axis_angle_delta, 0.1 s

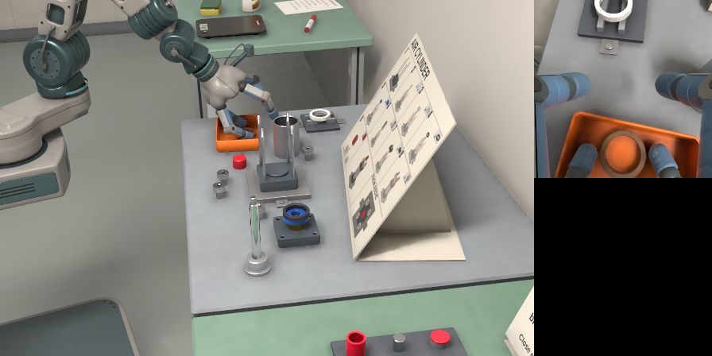R 600 -69 46, 61 -8 -79, -64 -63 -44, 84, tips 0 -52 158, 52 0 157, 0 51 157, -51 0 157. Base. Camera 98 -1490 767, 30 81 -51, 93 -37 -4

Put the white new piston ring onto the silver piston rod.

position: 0.0 0.0 1.1; gripper: 8.6; thumb: 0.0 0.0 0.0; index: 0.0 0.0 0.0; middle: 0.0 0.1 0.0; ring: -0.1 0.0 0.0
base: 0.0 0.0 0.0
